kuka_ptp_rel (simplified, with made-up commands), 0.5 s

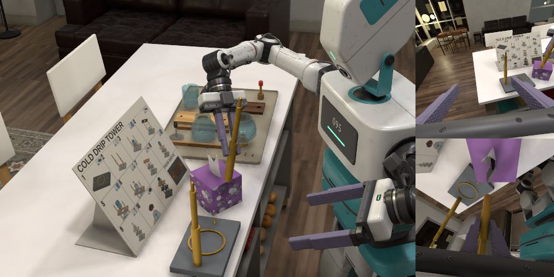R joints 93 73 -79 119 -53 70 124, 378 -159 222, 2 68 -73, -98 -13 -15, 22. L joints 13 52 56 135 -76 99 4, 356 318 349, 74 -52 -42, -57 -82 0, 128. Torso joints 393. Base. Camera 707 1114 1055, -17 -84 -52, -97 23 -4

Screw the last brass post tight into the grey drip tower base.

R: PTP_REL {A1 -6.98, A2 -15.50, A3 -5.66, A4 -17.86, A5 0.55, A6 -1.91, A7 -6.77}
R: GRIP(0.5)
L: PTP_REL {A1 0.08, A2 0.15, A3 -0.02, A4 0.07, A5 0.08, A6 -0.05, A7 0.18}
